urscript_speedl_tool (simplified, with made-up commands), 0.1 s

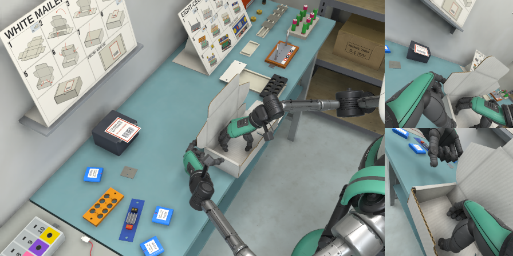R 143 1195 957, 1 100 1, -100 0 5, 58, tips 15 10 124, 21 82 125, 4 83 125, -13 85 122, -27 86 109. L 43 1096 872, 55 36 75, 81 -3 -58, 61, tips 1 5 122, 16 -99 126, 6 -43 75, -10 -40 66, -22 -39 59. Base. Camera 2062, -1 75 66, 100 1 0

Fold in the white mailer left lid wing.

right: speedl(in_tool([0.000, 0.000, 0.000, 0.00, 0.00, 0.00]), a=5)
right: rq_move(96)
right: set_thumb([0.000, 0.000, 0.000])
right: set_index([0.000, 0.000, 0.000])
right: set_middle([-0.007, 0.001, 0.009])
right: set_ring([0.000, 0.000, 0.000])
right: set_little([0.000, 0.000, 0.000])
left: speedl(in_tool([0.014, 0.002, -0.044, -0.04, -0.11, 0.05]), a=5)
left: rq_move(67)
left: set_thumb([0.038, 0.014, 0.000])
left: set_index([0.000, 0.000, 0.000])
left: set_middle([0.000, 0.000, 0.000])
left: set_ring([0.000, 0.000, 0.000])
left: set_little([0.000, 0.000, 0.000])
set_base([0.000, 0.000, 0.00])
